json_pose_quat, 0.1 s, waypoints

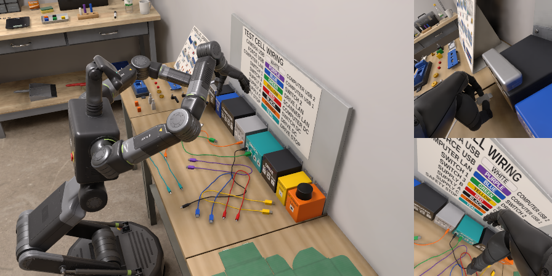R 593 -119 374, 0 0 -100, 100 0 0, 96, tips 15 -12 123, 21 106 124, 4 106 125, -13 107 122, -28 104 102. L 649 355 33, 23 0 -97, -7 -100 -2, 4, tips 22 -33 107, 18 -59 108, 7 -45 63, -10 -43 56, -22 -41 51. Base. Camera -3 -1412 1183, 29 75 -59, 93 -36 0
{"right": {"position": [0.593, -0.119, 0.374], "rotation": [0.000, -0.708, -0.707, 0.001], "gripper": 0.096, "thumb": [0.015, -0.012, 0.123], "index": [0.021, 0.106, 0.124], "middle": [0.004, 0.106, 0.125], "ring": [-0.013, 0.107, 0.122], "little": [-0.028, 0.104, 0.102]}, "left": {"position": [0.649, 0.355, 0.033], "rotation": [0.006, -0.993, 0.035, -0.113], "gripper": 0.004, "thumb": [0.022, -0.033, 0.107], "index": [0.018, -0.059, 0.108], "middle": [0.007, -0.045, 0.063], "ring": [-0.010, -0.043, 0.056], "little": [-0.022, -0.041, 0.051]}, "base": [0.000, 0.000, 0.000]}

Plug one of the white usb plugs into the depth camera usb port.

{"left": {"position": [0.669, 0.356, 0.034], "rotation": [0.014, -0.997, -0.015, -0.077], "gripper": 0.000, "thumb": [0.020, -0.056, 0.092], "index": [0.023, -0.037, 0.093], "little": [-0.021, -0.041, 0.052]}, "base": [0.000, 0.001, 0.000]}
